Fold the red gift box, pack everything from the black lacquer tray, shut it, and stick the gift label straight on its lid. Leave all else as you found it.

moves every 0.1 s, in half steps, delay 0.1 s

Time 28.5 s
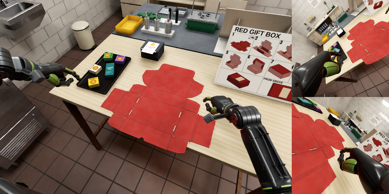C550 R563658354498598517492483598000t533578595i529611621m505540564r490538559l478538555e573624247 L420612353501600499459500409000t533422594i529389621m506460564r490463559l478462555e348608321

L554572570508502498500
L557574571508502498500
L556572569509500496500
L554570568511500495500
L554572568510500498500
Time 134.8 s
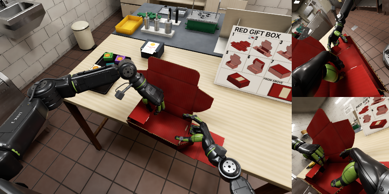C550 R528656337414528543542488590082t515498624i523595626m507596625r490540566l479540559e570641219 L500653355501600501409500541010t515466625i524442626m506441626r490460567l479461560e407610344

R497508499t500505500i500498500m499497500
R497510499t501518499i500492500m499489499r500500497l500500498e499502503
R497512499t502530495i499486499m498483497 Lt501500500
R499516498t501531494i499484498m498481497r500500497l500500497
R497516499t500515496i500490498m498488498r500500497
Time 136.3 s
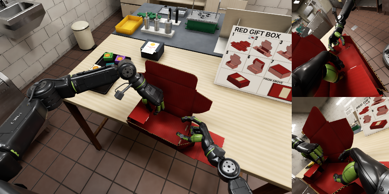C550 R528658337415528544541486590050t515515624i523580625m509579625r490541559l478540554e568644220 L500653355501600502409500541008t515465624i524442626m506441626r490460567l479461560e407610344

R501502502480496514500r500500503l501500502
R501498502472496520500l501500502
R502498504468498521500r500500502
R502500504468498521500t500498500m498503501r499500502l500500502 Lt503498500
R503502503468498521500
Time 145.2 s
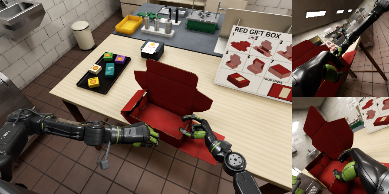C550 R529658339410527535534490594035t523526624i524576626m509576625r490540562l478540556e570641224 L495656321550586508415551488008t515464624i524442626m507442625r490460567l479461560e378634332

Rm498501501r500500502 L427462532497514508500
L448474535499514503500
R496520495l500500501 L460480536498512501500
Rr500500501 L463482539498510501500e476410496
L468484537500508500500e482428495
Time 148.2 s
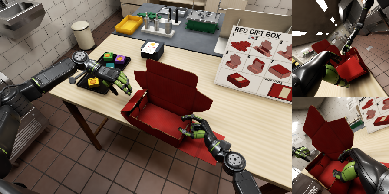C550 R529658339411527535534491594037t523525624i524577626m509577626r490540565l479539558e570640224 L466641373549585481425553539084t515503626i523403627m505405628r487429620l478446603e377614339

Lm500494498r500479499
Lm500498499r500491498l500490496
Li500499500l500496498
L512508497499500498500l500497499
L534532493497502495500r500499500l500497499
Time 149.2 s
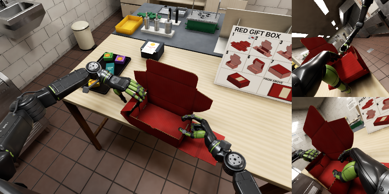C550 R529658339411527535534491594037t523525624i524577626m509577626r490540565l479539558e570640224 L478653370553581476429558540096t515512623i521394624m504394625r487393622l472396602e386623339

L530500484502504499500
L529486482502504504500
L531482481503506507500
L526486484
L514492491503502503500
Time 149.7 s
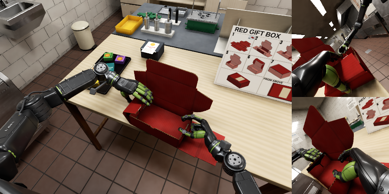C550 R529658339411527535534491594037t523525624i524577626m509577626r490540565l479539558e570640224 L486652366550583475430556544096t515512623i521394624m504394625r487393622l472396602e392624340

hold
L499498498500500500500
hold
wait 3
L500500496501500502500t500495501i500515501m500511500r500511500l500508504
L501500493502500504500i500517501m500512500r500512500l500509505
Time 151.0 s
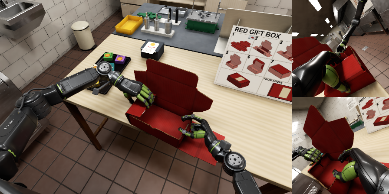C550 R529658339411527535534491594037t523525624i524577626m509577626r490540565l479539558e570640224 L488653363544587479426549547079t515511623i521418625m504415625r487414622l472409608e392620341

L506506495509500515500t501494502i499500500m500505500r500508500l500510500
L505508496509498515500t500481503i500506499m500499499
L502508499509498515500t501476504i500511499m500500499
L500510500509500515500t501484502i500507499m500499499
L502508499509500515500t501488500i500505500m500502500r500502500l500502500
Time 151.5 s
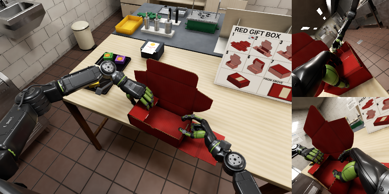C550 R529658339411527535534491594037t523525624i524577626m509577626r490540565l479539558e570640224 L488655363531594487420533550059t515497626i521426625m504420625r487423622l472421609e394616342

L503510497509500515500t500490500i500504500m500503500
L501512497510498517500t500491500r500503500l501503500
L499514498511498519500t501492499i500505499m500504500r500503500l501503500
L500516500510500517500t501492499i500505499m500503500r500504500l500504500
L500518500509500515500t501492499i500506499m500504500e512484503
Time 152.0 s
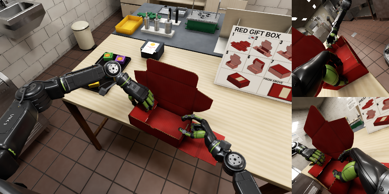C550 R529658339411527535534491594037t523525624i524577626m509577626r490540565l479539558e570640224 L488659364515599497415514551046t515488626i521430625m504425625r487427622l473425609e396612344

L498520501509500514500t501487498i500510499m500508500r500507500l500507500e510486502
L498518501509500514500t501483497i500513498m500511499r500511500l500510500e509490500
L496518502508498512500t501481496i500513498m500512499r500511500l500511500e510492502
L498518501508498512500t501481496i499512498m500510499r500510500l500510500
L499518498507500510500t501488498i499508499r500507500l500507500
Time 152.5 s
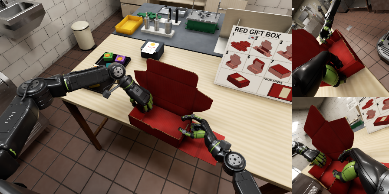C550 R529658339411527535534491594037t523525624i524577626m509577626r490540565l479539558e570640224 L486664365502600505414499551023t515478624i521443623m504438624r487439622l472437609e399609344

L501516497506500508500t501494499i500503500m500503500r500506500l501506500
L501514497503500507500t501499500i501498502m500500501
L499510498503500505500t500501500i501497501m500499501
Lt500503500i500497501m500498501
Lt500499500i500502500m500503500r500504500l500504500
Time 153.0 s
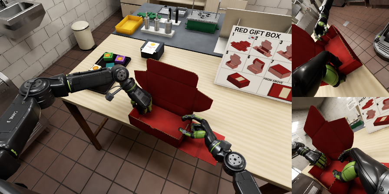C550 R529658339411527535534491594037t523525624i524577626m509577626r490540565l479539558e570640224 L486667365494599510414490550019t515477624i521445624m504441624r487446622l473444609e401608345

Lt500499501r500501499
L498500501m500503500r500502499
Li500502500r500502499l500502500
Lt500498500m500501501r501500500l500502500
hold
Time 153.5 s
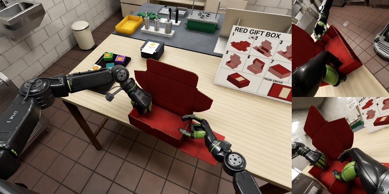C550 R529658339411527535534491594037t523525624i524577626m509577626r490540565l479539558e570640224 L486668365495599510414491550018t515478625i521447625m504444625r487448622l473448609e401608345

L497498499i500501500
L496498495t500499500
L496498495r499500500
hold
hold
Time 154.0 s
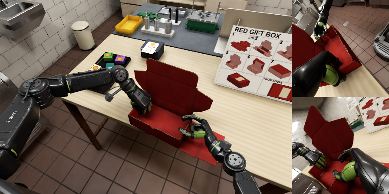C550 R529658339410527535534491594037t523525624i524577626m509577626r490540565l479539558e570640224 L485667364495599510414491550017t515478625i521446625m504445625r487447622l473450609e401608344

hold
L496498502t501492498i499505498m500502499r500501500
L495498503t502481495i499511496m500505498r501503499
L493498503t503471490i498516493m500508496r501504498
L492496502t503472490i499516493r501504498
L494496501t503473490i499518492m501508497l500501500
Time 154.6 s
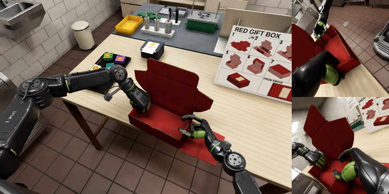C550 R529658339411527535534491594037t523525624i524577626m509577626r490540565l479539558e570640224 L484667365495599509414491550004t515469623i518450624m504449624r488449621l473450609e400608344

L494498505i502520492
L492498506t504474490i501522490m501510496l501502500
L489498505
L487500506
hold
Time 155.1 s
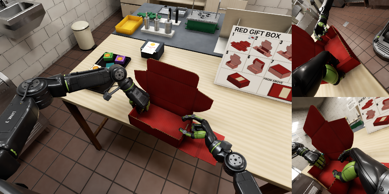C550 R530658339410527535534491594038t523525624i524577626m509577626r490540565l479539558e570640224 L483667365495599509414491551004t515469623i521450625m504450625r488449621l473450609e399608344

hold
L492500506
hold
Lm501510495l499502499
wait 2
L492504506502500504500
L492510506503500505500
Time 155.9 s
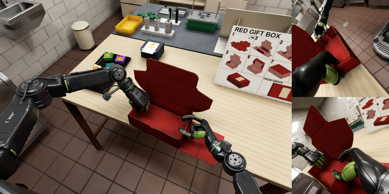C550 R529658339410527535534491594038t523525624i524577626m509577626r490540565l479539558e570640224 L483667365495599509414491551004t516469623i521450625m506450625r488449621l472451609e399608344

L494512505505498506500
L493514503505498506500
L493518503505500506500
L493522503503500507500t501473490i498520490m499510495l501501500
hold
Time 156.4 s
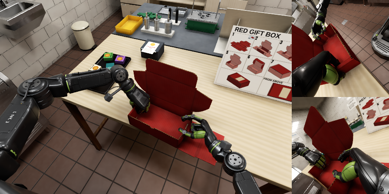C550 R529657339410527535534490594038t523525624i524577626m509577626r490540565l479539558e570641225 L483668365491599512415486551003t516469623i521451625m506451624r488450620l472452609e401607345

Lt503471488i498518491m500507496
L490520507
hold
hold
L491526504502500504500
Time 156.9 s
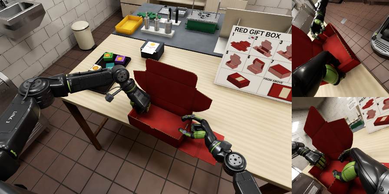C550 R529657338410527535534490594038t523525624i524577626m509577626r490540565l479539558e570641225 L484668365490599513415485550003t516470623i521452625m506451624r488451620l473453609e401607345

L491530504503500507500
L493536503504500509500
L493540503502500510500
hold
hold
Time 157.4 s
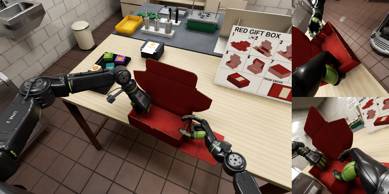C550 R529657338410527535534490594038t523525624i524577626m509578626r490540565l479539558e570641225 L484669365486598516416480550004t516472624i521453624m506453623r488451620l473453609e403606345

L489538505499500503500
hold
hold
L485534507497500497500t502472490i498513494m499504499r500499500
L485530509493500494500t502475492i498512495m499503500r500499501l500499500
L486530509494500496500t502477493i498511495
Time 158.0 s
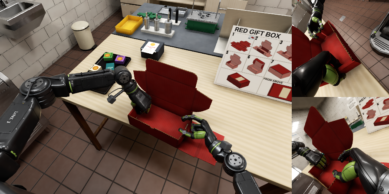C550 R529657338410527535534491594038t523525624i524577626m509578626r490540565l479539558e570641225 L484669365487598516415481549004t516472624i521454624m505453623r488452620l473453609e403607345

L486532509t501479494i498510495m500502499r500499501
Lt501480494i497509496
R495520498496502502500 L485530505i495507497m500502499
Lt500480495
Lt501481495
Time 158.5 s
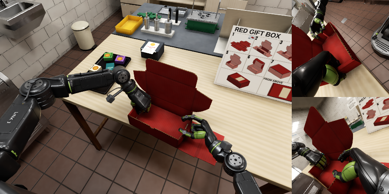C550 R529657338410527535534491594038t523525624i524577626m509578626r490540565l479539558e570641225 L484669365490599513415484550004t516473624i522454624m504453623r488450621l473452609e402608345

R497520497 Lt501482495i498509496
Lt501483495m500502499
hold
R495516498
R495494498e509486496 L489522505
R495470498e518470496 L489518505
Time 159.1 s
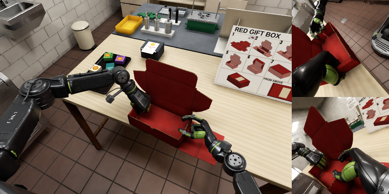C550 R529657338410527535534491594038t523525624i524577626m509578626r490540565l479539558e570640224 L484669365490599513415484550004t515471624i521452625m504452623r488450621l473452609e402608344

R496452500500500500500e519464498 L491512504
R494448501503498492500t499497500r500500501l500500501 L491510504
R486462498504496480500t500498500 L492510502
R478476495508492470500
R475482494508490465500r500500501
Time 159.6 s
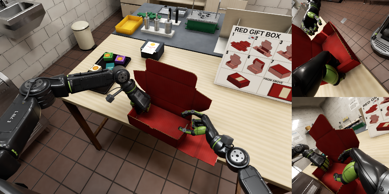C550 R528649338412533534532489594045t515517624i524577626m507577626r490540565l478539559e575631225 L484669365489599513415484550004t515471624i521452625m504451624r488450621l473452609e401607345

R475484494507490464500
R475486494509490463500
R475486494509490463500
R472486493507490464500
R471486494507490464500
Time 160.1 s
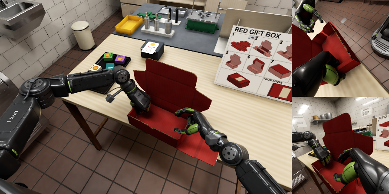C550 R522646336425558530517472595046t515517624i524577626m507577626r490540566l478539559e579618228 L484669365489599513415484550004t515471624i521452625m504451624r488450621l473452609e401607345

R471486494509490463500e508434523
R472488491508490461500e504454518
R472488493507490464500
R472488493507492464500 L494510501
R472488493507492464500
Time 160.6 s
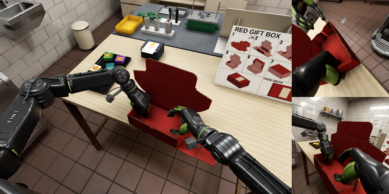C550 R517644334446579530497463593046t515517624i524577626m507577626r490540566l478539559e581606232 L484669365489599513415484550004t515471624i521452625m504451624r488450621l473452609e401608345

R473488495509490463500
R473488495509490463500
R472490493507490464500
R472490491507492464500
R472490493508492465500
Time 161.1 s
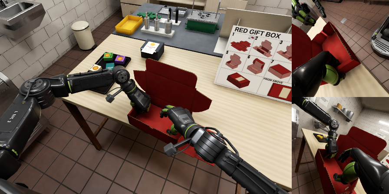C550 R511642332472590532476461589046t515517624i524577626m507577626r490540566l478539559e580605237 L484669365489599513415484550004t515471624i521452625m504451624r488450621l473452609e401608345

R482494495505494478500
hold
hold
hold
hold
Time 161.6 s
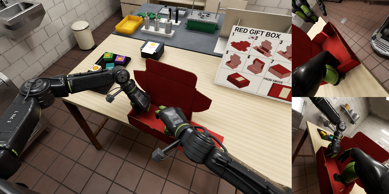C550 R508641331486593535466462586046t515517624i524577626m507577626r490540566l478539559e579604241 L484669365489599513415484550004t515471624i521452625m504451624r488450621l473452609e401608345

hold
R497498499
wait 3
Rt504502500i500504500m500501500
Rt529517498i501516500m500512502r500499505l500500501
Rt550539486i502543490m499533502r498509535l500500516
Rt549559468i502553479m498562487r494551554l493522541
Rt521567456i502547473m498562475r492596532l481565537
Rt490556460i501526481r494596498l479577513
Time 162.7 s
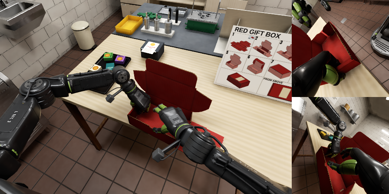C550 R508641331486593535466462586049t564549613i526616618m506611628r488548601l479540577e579604241 L484669365489599513415484550004t515471624i521452625m504451624r488450621l473452609e401608345

Rt485530478i501512489r498559477l486560489
Rt492508495i500502498m499503497l496524487
Rt495497506i501493507m500474517r501495504l500505496
Rt493488514i502485514m500419518r503446522l503482511
Rt484483516i502474519m501393479r506403498l512438509
